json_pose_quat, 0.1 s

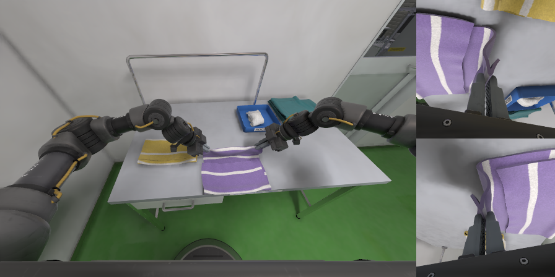R 549 -237 900, 16 54 -83, -97 -8 -24, 4. L 530 5 903, 25 -50 -83, 97 8 25, 4. Base. Head 0 47. Camera 130 0 1406, 68 0 -73, 0 -100 0
{"right": {"position": [0.549, -0.237, 0.900], "rotation": [0.268, -0.724, 0.624, 0.118], "gripper": 0.004}, "left": {"position": [0.530, 0.005, 0.903], "rotation": [0.280, 0.673, 0.678, -0.094], "gripper": 0.004}, "base": [0.000, 0.000, 0.000], "head": [-0.001, 0.822]}

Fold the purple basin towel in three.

{"right": {"position": [0.525, -0.239, 0.899], "rotation": [0.311, -0.727, 0.603, 0.106], "gripper": 0.000}, "left": {"position": [0.505, 0.004, 0.901], "rotation": [0.317, 0.677, 0.660, -0.076], "gripper": 0.000}, "head": [-0.003, 0.822]}
